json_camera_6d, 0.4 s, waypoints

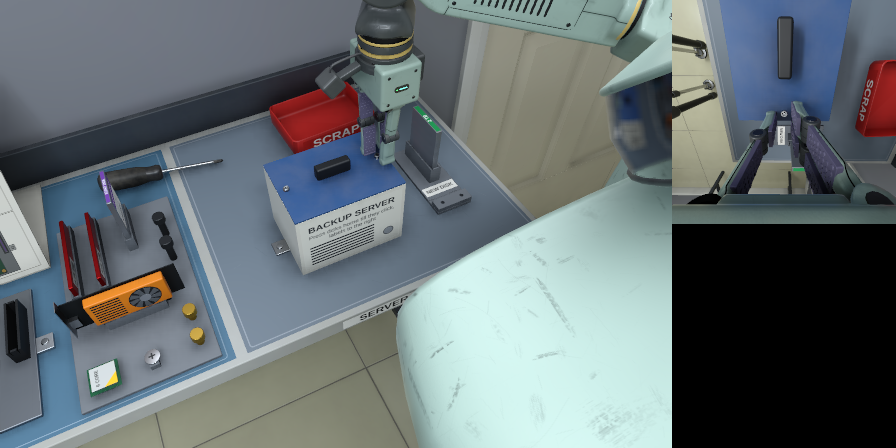R 63 -106 710, 4 64 77, -42 -68 60, 18. Camera 611, -4 -64 -77
{"arm": {"position": [0.063, -0.106, 0.710], "rotation": [-0.904, 0.350, -0.244, -0.425, -0.682, 0.595], "gripper": 0.018}}

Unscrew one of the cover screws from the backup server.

{"arm": {"position": [0.062, -0.104, 0.709], "rotation": [-0.994, 0.103, -0.030, -0.098, -0.761, 0.642], "gripper": 0.018}}
